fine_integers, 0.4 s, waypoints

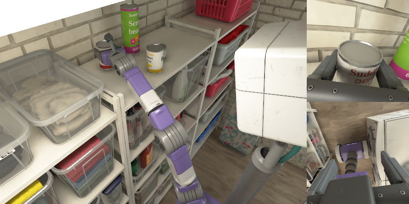R 484 -173 1295, 0 0 -100, 0 -100 0, 94. L 127 721 1618, 35 93 -14, 94 -35 0, 74. Camera -384 51 2025, 60 46 -66, 62 -78 2
48395,-17330,129495,-31415,10,7,9400,12688,72098,161844,-15922,-11005,-13818,7432

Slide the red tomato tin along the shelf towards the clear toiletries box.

48409,-17343,129463,-31410,9,6,9400,12283,71561,161470,-15893,-10988,-13842,9400
